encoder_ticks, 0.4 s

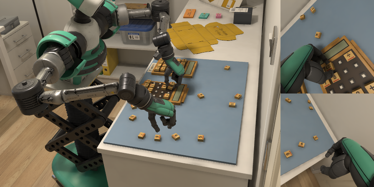R joints 116 82 -93 94 107 -64 -24, 550 -396 152, 1 0 -100, 83 55 1, 15, tips 14 26 125, 15 68 125, 7 44 74, -10 40 66, -21 39 59. L joints 103 33 -92 112 70 -84 80, 469 19 49, -31 -1 -95, -95 2 31, 7, tips 16 -32 124, 16 -64 125, 7 -45 63, -10 -42 56, -22 -42 51. Torso joints 156. Base. Camera 803 -1206 844, -31 78 -55, 95 31 -9
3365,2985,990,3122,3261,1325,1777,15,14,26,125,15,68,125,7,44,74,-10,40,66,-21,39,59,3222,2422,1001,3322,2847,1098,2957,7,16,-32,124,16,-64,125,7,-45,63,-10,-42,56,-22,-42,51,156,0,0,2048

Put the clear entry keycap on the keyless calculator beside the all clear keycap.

3365,2985,990,3122,3260,1325,1778,15,15,27,125,15,68,126,6,44,74,-10,40,65,-21,39,60,3221,2422,1000,3321,2846,1099,2955,12,15,-29,124,15,-66,125,7,-45,63,-11,-43,56,-22,-42,51,156,0,0,2048
